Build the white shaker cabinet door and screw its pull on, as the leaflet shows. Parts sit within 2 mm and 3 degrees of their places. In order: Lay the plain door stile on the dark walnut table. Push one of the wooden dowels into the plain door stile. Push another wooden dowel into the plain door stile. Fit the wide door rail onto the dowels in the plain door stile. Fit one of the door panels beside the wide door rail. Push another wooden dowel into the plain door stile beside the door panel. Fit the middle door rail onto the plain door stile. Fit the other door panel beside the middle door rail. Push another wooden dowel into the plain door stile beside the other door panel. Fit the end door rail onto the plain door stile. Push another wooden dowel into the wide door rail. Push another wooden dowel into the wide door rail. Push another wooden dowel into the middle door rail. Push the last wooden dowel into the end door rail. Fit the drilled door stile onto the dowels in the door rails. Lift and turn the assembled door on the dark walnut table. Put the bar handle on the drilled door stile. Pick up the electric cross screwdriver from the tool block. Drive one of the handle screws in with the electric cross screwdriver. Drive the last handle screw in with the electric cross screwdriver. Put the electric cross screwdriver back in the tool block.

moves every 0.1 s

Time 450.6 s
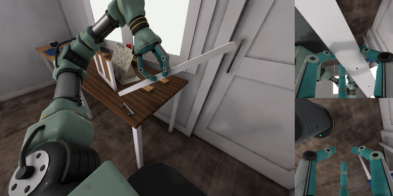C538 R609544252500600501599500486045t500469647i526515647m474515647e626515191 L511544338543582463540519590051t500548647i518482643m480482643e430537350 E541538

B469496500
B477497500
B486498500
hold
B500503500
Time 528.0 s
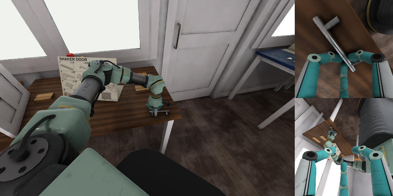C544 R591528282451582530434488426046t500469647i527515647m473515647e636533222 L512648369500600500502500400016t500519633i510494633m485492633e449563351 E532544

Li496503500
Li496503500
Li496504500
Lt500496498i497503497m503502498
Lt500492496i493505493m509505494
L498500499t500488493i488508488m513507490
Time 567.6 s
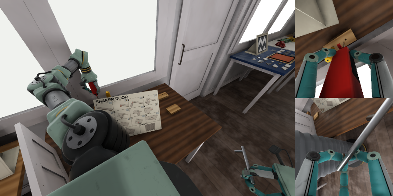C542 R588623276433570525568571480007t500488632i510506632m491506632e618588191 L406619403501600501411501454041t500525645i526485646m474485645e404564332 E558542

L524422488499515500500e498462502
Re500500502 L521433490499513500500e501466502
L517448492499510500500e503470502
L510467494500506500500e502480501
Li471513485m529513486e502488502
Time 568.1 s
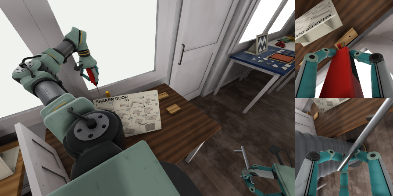C542 R588623276433570525568571480007t500488632i510506632m491506632e618588191 L414596401500600500405500469041t500525645i526485646m474485645e403551332 E558542

L501492497
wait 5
L500498498
hold
Lt500482492i470513485m530513485
L499498498
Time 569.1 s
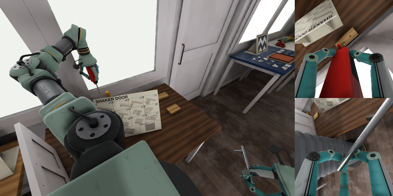C542 R588622276433570525568571480007t500488632i510506632m491506632e618588191 L415593400500600500405500470041t500525645i526484646m474485646e403549332 E558542

Rt501510493i480489480m518492485
hold
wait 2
B501500499
B503500499
B504500498
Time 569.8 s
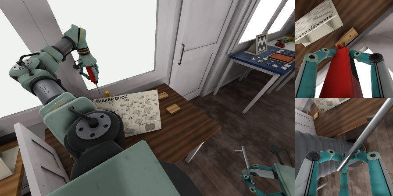C542 R588622276434570525568571480007t500488632i510506632m491506632e618588192 L415593400500600500405500470041t500525645i526484646m474485646e403549332 E558542

B505500497
B507500496
B508500495
Li470514484m531512484 B509500495
B510500494
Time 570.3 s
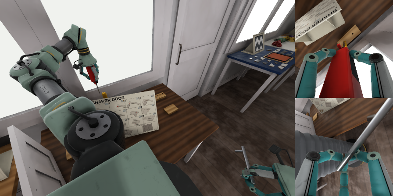C542 R588622276433570525568571480007t500488632i510506632m491506632e618588191 L415593400500600500405500470041t500525645i526484646m474485646e404549332 E558542

B511500494
B511500494
B511500494
B511500494
B511500493
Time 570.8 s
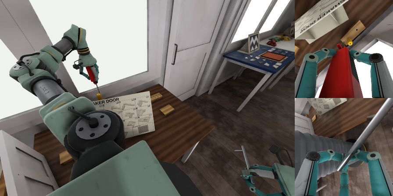C542 R588622276433570525568571480007t500488632i510506632m491506632e618588191 L414593400500600500405500470041t500525645i526484646m474484646e403549332 E558542

B511500494
Lt500483493i469513484 B510500494
B509500495
B509500494
B508500495
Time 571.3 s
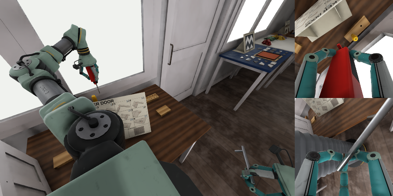C542 R588622276433570525568571480007t500488632i510506632m491506632e618588191 L414593400500600500405500470041t500525645i526484646m474484646e403549332 E558542

B507500496
B506500497
B505500498
B503500498
hold
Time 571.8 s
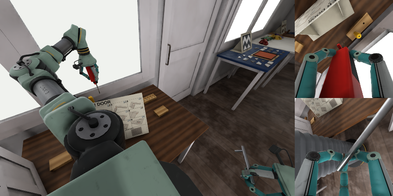C542 R588622276433570525568571480007t500488632i510506632m491506632e617588191 L414593400500600500405500470041t500525645i526484646m474484646e403549332 E558542

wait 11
Lt500484493i468513483m532512483
hold
hold
Li469512484
hold
hold
B501500500
B505499502
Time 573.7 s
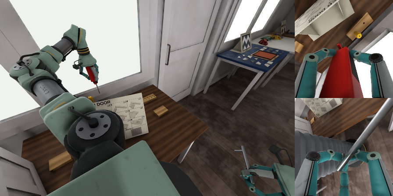C542 R588622276433570525568571480007t500488632i510506632m491506632e618588192 L414593400500600500405500470041t500525645i526484646m474484646e403549332 E558542

B513497506
B523495510
B531493513
Rt501511493m517492485 B539491516
B545489519
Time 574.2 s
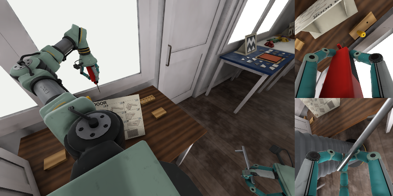C542 R589622276434570525568571480007t500488632i510506632m491506632e619588192 L415593400500600500405500470041t500525645i526484646m474484646e404549332 E558542

B551488522
Lt500485494 B555488523
B559487525
B560487526
B561487526
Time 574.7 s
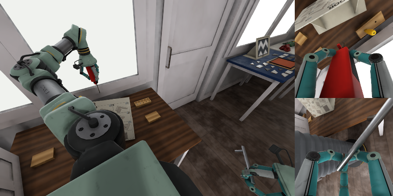C542 R588622276433570525568571480007t500488632i510506632m491506632e615588190 L415593400500600500405500470041t500525645i526484646m474484646e401549332 E558542

B560487525
B558487524
B554488523
B549490521
B543491518
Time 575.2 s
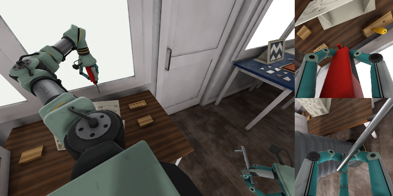C542 R588623276433570525567571480007t500488632i510506632m491506632e614588190 L414593400500600500405500470041t500525645i526484646m474484646e400549331 E558542

B536492515
B528493512
B519495509
B511498505
Li468512483
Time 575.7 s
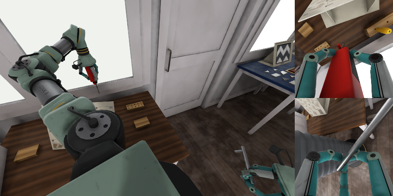C542 R587622276433570525568571480007t500488632i510506632m491506632e616588191 L413593400500600500405500470041t500525645i526484646m474484646e401549331 E558542

hold
hold
hold
hold
hold
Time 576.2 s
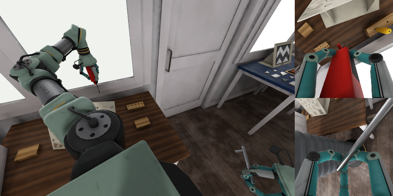C542 R588622276433570525568571480007t500488632i510506632m491506632e618588191 L415593400500600500405500470041t500525645i526484646m474484646e403549332 E558542

hold
hold
hold
L507505500500502500500
L518515503500505500500
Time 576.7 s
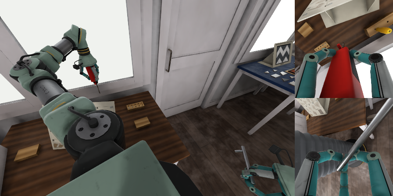C542 R588622276434570525568571480007t500488632i510506632m491506632e618588191 L415594400500600500404500471041t500525645i526484646m474484646e403549332 E558542

L534530507500509500500
L546542510500513500500
L554550512501515500500
L558554512501516500500t500486494i468511483
L559555512501517500500e526519525
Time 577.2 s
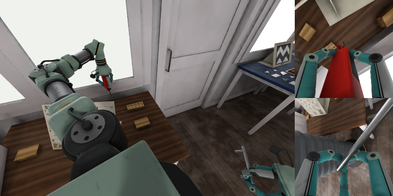C542 R588622276433570525568571480007t500488632i510506632m491506632e618588191 L434613405500600500401500488041t500525645i526484646m474484646e408556338 E558542

L559556512500517500500
L558555512500517499500
L556552512500516499500i468511484m532511484
L548544510501513499500
L537534508501510500500
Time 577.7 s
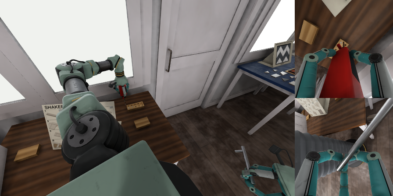C542 R588623276433570525568571480007t500488632i510506632m491506632e617588191 L455634410500600500400500510041t500525645i526484646m474484646e420559349 E558542

L522520504501506500500
hold
hold
hold
L500497498
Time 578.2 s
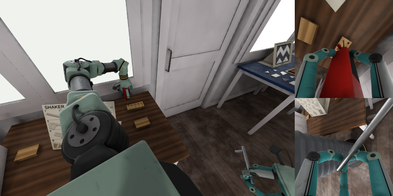C542 R588622276434570525568571480007t500488632i510506632m491506632e618588191 L459639411500600500401500514041t500525645i526484646m474484646e425559352 E558542

hold
hold
hold
Rt501511493m517491485 L501497499
hold
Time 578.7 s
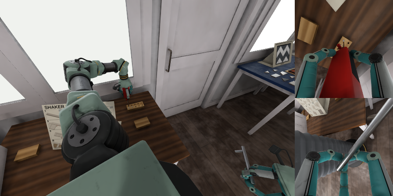C542 R588623276433570525568571480007t500488632i510506632m491506632e617588191 L459639412500600500401500514041t500525645i526484646m474484646e425559352 E558542

hold
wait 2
L500499498
L500501498
L500503499t500487495m532511483
L499504499499500500500
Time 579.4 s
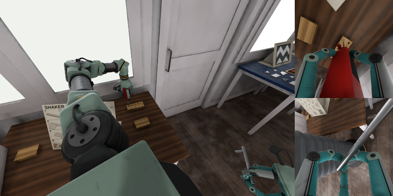C542 R588622276433570525568571480007t500488632i510506632m491506632e617588191 L460639412500600500401500514041t500525645i526484646m474484646e426558353 E558542

L499504499
L499503498
L500502498
L500500498
L500500498
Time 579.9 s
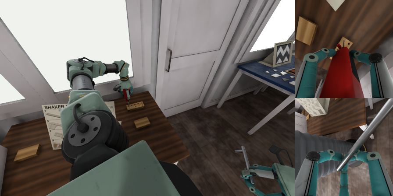C542 R588622276433570525568571480007t500488632i510506632m491506632e617588191 L460642412500600499401500514041t500525646i526484646m474484646e428558354 E558542

hold
L499500498
L499501498
hold
Lm532510484
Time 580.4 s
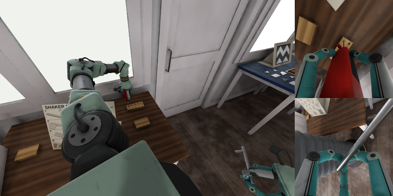C542 R588623276433570525568571480007t500488632i510506632m491506632e617588192 L460642412500600499401500514041t500525646i526484646m474484645e428558354 E558542

hold
hold
hold
hold
hold
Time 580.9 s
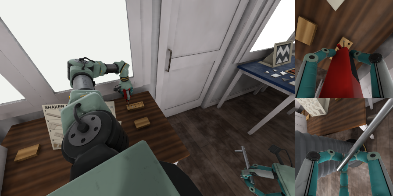C542 R588623276433570525568571480007t500488632i510506632m491506632e617588191 L460643412500600499401500514041t500525646i526484646m474484645e428558354 E558542

hold
hold
hold
L499497498
L499496498
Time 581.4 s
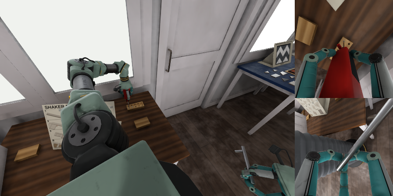C542 R588622276433570525568571480007t500488632i510506632m491506632e617588192 L460643412500600499401500514041t500525646i526484646m474484645e428558354 E558542

L499494498
L499492499
L500488499
L500484498
L500481498
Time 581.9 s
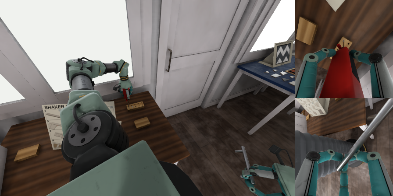C542 R588622276433570525568571480007t500488632i510506632m491506632e617588191 L459641412500600499401500514041t500525646i526484646m474484646e427558353 E558542

L500480498
L500480498
L500481498
L499485498
hold
